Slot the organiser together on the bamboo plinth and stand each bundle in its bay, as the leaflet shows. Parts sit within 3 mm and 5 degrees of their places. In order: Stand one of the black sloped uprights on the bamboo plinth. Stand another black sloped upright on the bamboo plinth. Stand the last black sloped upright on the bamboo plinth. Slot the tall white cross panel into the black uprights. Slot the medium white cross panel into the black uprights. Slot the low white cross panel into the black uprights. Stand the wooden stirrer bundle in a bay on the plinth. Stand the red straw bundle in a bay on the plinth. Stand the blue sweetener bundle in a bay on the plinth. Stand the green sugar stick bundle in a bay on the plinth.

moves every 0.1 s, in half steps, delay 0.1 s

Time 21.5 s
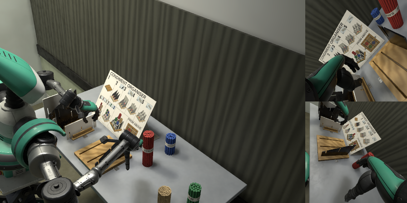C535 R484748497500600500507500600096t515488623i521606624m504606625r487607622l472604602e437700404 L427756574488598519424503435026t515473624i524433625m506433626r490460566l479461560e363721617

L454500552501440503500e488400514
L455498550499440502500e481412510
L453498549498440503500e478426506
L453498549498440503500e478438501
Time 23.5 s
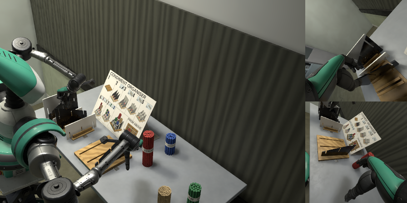C535 R484748497500600500507500600096t515488623i521606624m504606625r487607622l472604602e437700404 L391760611482597484566500425026t515473624i524433625m506433626r490460566l479461560e340682620

L500498500
hold
hold
L502510497t500496500i500505500m500506500
L505522496
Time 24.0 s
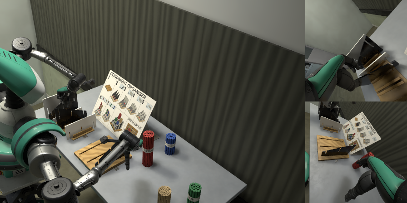C535 R484748497500600500507500600096t515488623i521606624m504606625r487607622l472604602e437700404 L391760611482597484566500425026t515473624i524433625m506433626r490460566l479461560e341682620

L506536497i500505500m500506500
L504544498t500497500i500505500m500506499
L501540498t500497500i500505500m500506499
L500530500t500497500i500505500m500505500
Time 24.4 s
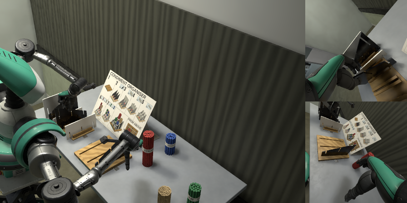C535 R484748497500600500507500600096t515488623i521606624m504606625r487607622l472604602e437700404 L392768610482597484566500424014t515469624i524439626m506441625r490460566l479461560e344686621

L500514500t500496500i500506500m500504500
L500504500t500496500i500506500m500504500
Lt500496500i500506500m500505500
Lt499496500
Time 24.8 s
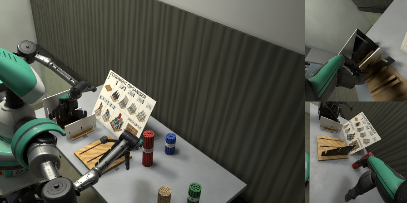C535 R484748497500600500507500600096t515488623i521606624m504606625r487607622l472604602e437700404 L392771610482597484566500424005t516465624i524445626m506446625r490460566l479461560e345687621

Lt500496499i499503499m500501499
Lt501487495i498506497m500504496r500499498l500499498
Lt502479491i497509495m499508494r500500497l501500497
Lt502479491i497510495m499509495l501500497
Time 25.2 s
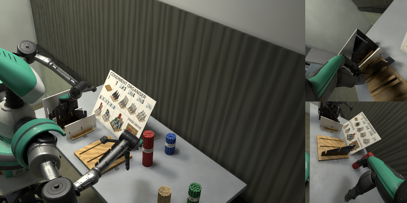C535 R484748497500600500507500600096t515488623i521606624m504606625r487607622l472604602e437700404 L392771610482597484566500424001t515463624i524447626m506447625r490460565l478461559e345687621

Lt502479492i497512495m499510495r500500497l501499497
Lt503480492r500500497l501500498
Ll500500498
Lr500500497l500500498
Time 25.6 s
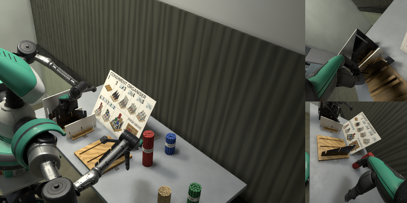C535 R484748497500600500507500600096t515488623i521606624m504606625r487607622l472604602e437700404 L392771610482597484566500424000t515462624i523448625m505448624r491460561l479460555e345687621

Ll501501499
hold
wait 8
L500482500
L500462500e490476494
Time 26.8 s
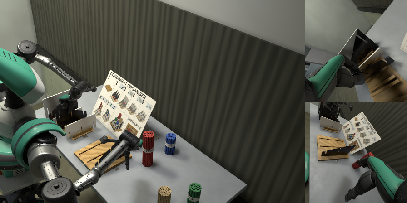C535 R484748497500600500507500600096t515488623i521606624m504606625r487607622l472604602e437700404 L392771610482597484566500424000t515462624i523448625m505448624r491460559l480461554e345687621

L500436500
L501414498500502500500
L506402494500508500500
L512406486499518502500e490450478
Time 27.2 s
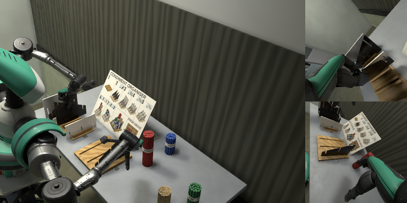C535 R484748497500600500507500600096t515488623i521606624m504606625r487607622l472604602e437700404 L393756610482597485564500424000t515462624i523448625m505448624r491460559l480461554e340679619

L523424476499536502500e506442469
L533446466502550501500e516454472
L538470462502556501500e520474482
L538490462500558500500e521488487
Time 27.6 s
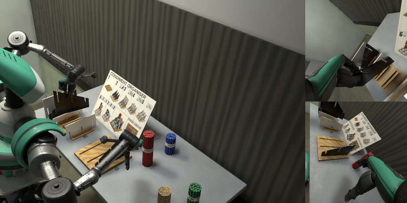C535 R484748497500600500507500600096t515488623i521606624m504606625r487607622l472604602e437700404 L398741604478597491540501408000t515462624i523448625m505448624r491460559l480461554e342670613

L540498463500560500500e519488488
L540498463500560500500
L538498462500558500500
L536498461500558500500
